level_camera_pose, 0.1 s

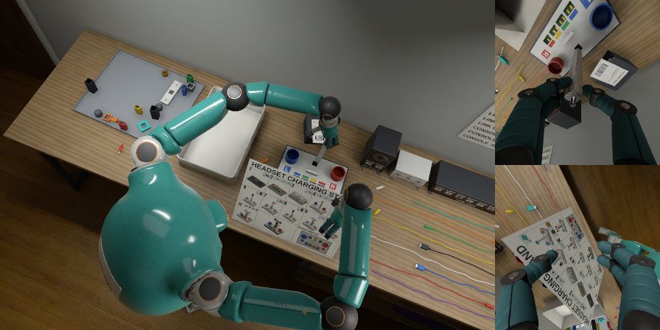R 339 1166 335, -1 100 -3, -74 -2 -67, 60, tips 0 -39 146, 12 38 147, -12 38 146. L 365 1242 683, 22 97 7, -35 1 94, 13, tips 0 15 145, 12 -16 146, -12 -15 146. Base. Camera 1492, 5 91 42, 100 -6 0
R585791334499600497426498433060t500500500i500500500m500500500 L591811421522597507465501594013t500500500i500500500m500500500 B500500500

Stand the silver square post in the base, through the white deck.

L592812421523597507466501594000t500480491i500518492m500515494
